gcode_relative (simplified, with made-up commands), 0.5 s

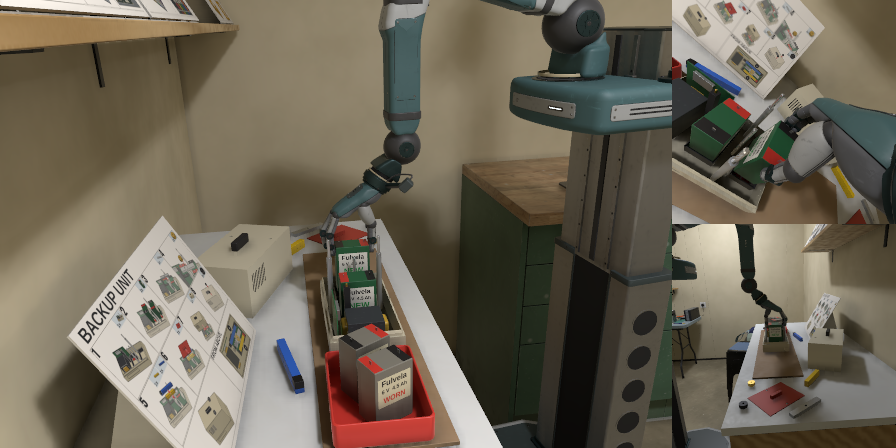R 528 -19 142, 2 6 -100, 99 -16 1, 64, tips 15 7 125, 21 85 125, 4 86 125. Camera 785 1007 587, -20 -92 -35, -97 23 -5

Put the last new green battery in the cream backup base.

G91 G1 X0.1 Y-0.7 Z-10.1 A-0.6 B0.0 C0.7 S49.3
